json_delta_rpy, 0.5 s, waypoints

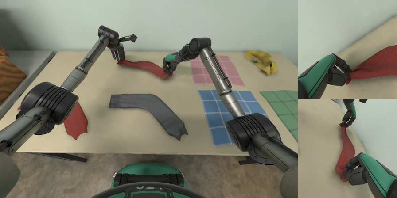R 623 -109 819, 0 0 -100, 74 67 0, 0, tips 16 47 121, 21 58 125, 5 55 125, -12 51 122, -28 53 110. L 736 164 819, 0 0 -100, -99 -11 0, 0, tips 13 -50 120, 22 -57 126, 5 -59 126, -12 -51 122, -27 -53 110. Base. Head 0 45. Camera 156 0 1237, 57 0 -82, 0 -100 0

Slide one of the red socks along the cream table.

{"right": {"position": {"x": -4.0, "y": 1.3, "z": 61.3}, "thumb": {"thumb_x": 5.4, "thumb_y": 33.1, "thumb_z": -22.0}, "index": {"index_x": -2.3, "index_y": -24.4, "index_z": -11.4}, "middle": {"middle_x": 0.2, "middle_y": -11.8, "middle_z": -6.1}, "ring": {"ring_x": 0.0, "ring_y": -0.2, "ring_z": 0.0}, "little": {"little_x": 0.1, "little_y": 0.0, "little_z": 0.0}}, "left": {"position": {"x": -7.4, "y": -2.0, "z": 64.4}, "thumb": {"thumb_x": 8.0, "thumb_y": -29.6, "thumb_z": -19.7}, "index": {"index_x": -2.5, "index_y": 23.9, "index_z": -11.3}, "middle": {"middle_x": 0.4, "middle_y": 15.2, "middle_z": -7.4}, "ring": {"ring_x": 0.0, "ring_y": 0.1, "ring_z": 0.0}, "little": {"little_x": 0.1, "little_y": 0.0, "little_z": 0.0}}}
